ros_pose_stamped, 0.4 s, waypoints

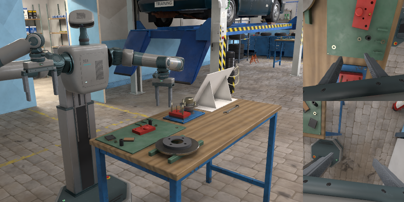R 325 -456 297, 0 0 -100, 0 -100 0, 128. L 527 209 131, 0 1 -100, -97 -26 0, 70. Base. Camera 1609 -1096 621, -65 71 -27, 75 67 -3
right_pose: {position: {x: 0.3249, y: -0.4560, z: 0.2969}, orientation: {x: -1.000, y: 0.000, z: 0.001, w: 0.000}}
right_gripper: {position: 0.1280}
left_pose: {position: {x: 0.5268, y: 0.2086, z: 0.1305}, orientation: {x: -0.793, y: 0.609, z: 0.001, w: 0.003}}
left_gripper: {position: 0.0701}
base: {forward: 0.0000, left: 0.0000, turn_left: 0.000}

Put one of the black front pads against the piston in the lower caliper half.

right_pose: {position: {x: 0.3251, y: -0.4563, z: 0.2968}, orientation: {x: -1.000, y: 0.000, z: 0.000, w: 0.000}}
left_pose: {position: {x: 0.5284, y: 0.0402, z: 0.1006}, orientation: {x: -0.854, y: 0.520, z: -0.001, w: 0.003}}
base: {forward: 0.0000, left: 0.0001, turn_left: 0.000}
